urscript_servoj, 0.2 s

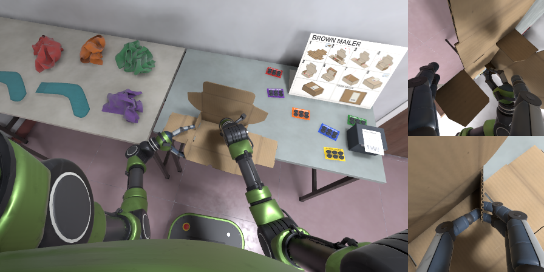R joints -27 2 93 -8 -48 152, 561 -60 820, 35 -31 -88, -67 -74 0, 0, tips 0 2 141, 12 17 146, -12 15 145. L joints 24 -5 73 105 -74 97, 483 149 810, 34 -84 -43, 69 -10 72, 126, tips 0 75 146, 12 -74 147, -12 -75 147. Torso joints 656. Base. Camera 92 11 1642, 46 8 -89, 17 -99 0
servoj([-0.4650, 0.0428, 1.6156, -0.1397, -0.8385, 2.6452]) # right
rq_move(255) # right
set_thumb([0.000, 0.002, 0.141]) # right
set_index([0.012, 0.017, 0.146]) # right
set_middle([-0.012, 0.015, 0.145]) # right
servoj([0.4116, -0.0936, 1.2753, 1.8409, -1.2842, 1.6947]) # left
rq_move(0) # left
set_thumb([0.000, 0.075, 0.146]) # left
set_index([0.012, -0.074, 0.147]) # left
set_middle([-0.012, -0.075, 0.147]) # left
set_torso([0.656])
set_base([0.000, 0.000, 0.0000])

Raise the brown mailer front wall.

servoj([-0.4581, 0.0401, 1.5846, -0.1184, -0.8122, 2.6370]) # right
set_thumb([0.000, 0.019, 0.130]) # right
set_index([0.012, -0.005, 0.138]) # right
set_middle([-0.012, -0.002, 0.138]) # right
servoj([0.3897, -0.1488, 1.4248, 1.8226, -1.2446, 1.7886]) # left
set_thumb([0.000, 0.075, 0.145]) # left
set_index([0.012, -0.074, 0.146]) # left
set_torso([0.655])
set_base([0.000, 0.000, 0.0002])
